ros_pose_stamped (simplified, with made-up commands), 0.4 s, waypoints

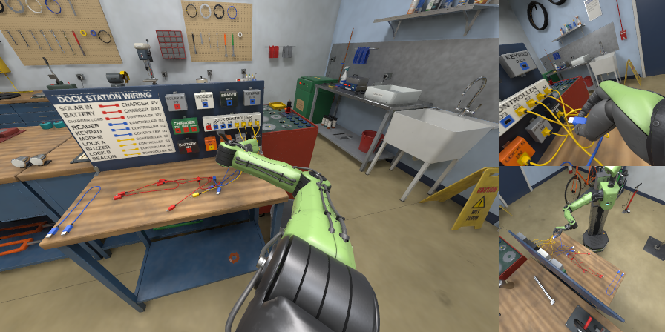R 442 -647 188, 59 -60 -54, -65 -75 12, 3, tips 14 35 124, 16 61 125, 6 45 62, -10 43 55. Base. Head -60 36. Camera 87 -77 557, 41 -70 -58, -86 -50 0
pose: {position: {x: 0.4419, y: -0.6467, z: 0.1882}, orientation: {x: 0.832, y: -0.282, z: 0.426, w: 0.218}}
gripper: {position: 0.0026}
thumb: {thumb_x: 0.0136, thumb_y: 0.0355, thumb_z: 0.1236}
index: {index_x: 0.0162, index_y: 0.0614, index_z: 0.1249}
middle: {middle_x: 0.0063, middle_y: 0.0447, middle_z: 0.0623}
ring: {ring_x: -0.0101, ring_y: 0.0431, ring_z: 0.0555}
base: {forward: 0.0000, left: 0.0000, turn_left: 0.000}
head: {pan: -1.045, tilt: 0.620}

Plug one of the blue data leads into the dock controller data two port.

pose: {position: {x: 0.4467, y: -0.6465, z: 0.1860}, orientation: {x: 0.833, y: -0.281, z: 0.424, w: 0.218}}
gripper: {position: 0.0000}
thumb: {thumb_x: 0.0167, thumb_y: 0.0473, thumb_z: 0.1197}
index: {index_x: 0.0177, index_y: 0.0498, index_z: 0.1209}
middle: {middle_x: 0.0063, middle_y: 0.0446, middle_z: 0.0629}
ring: {ring_x: -0.0101, ring_y: 0.0428, ring_z: 0.0558}
base: {forward: 0.0921, left: 0.0029, turn_left: 0.067}
head: {pan: -1.043, tilt: 0.620}
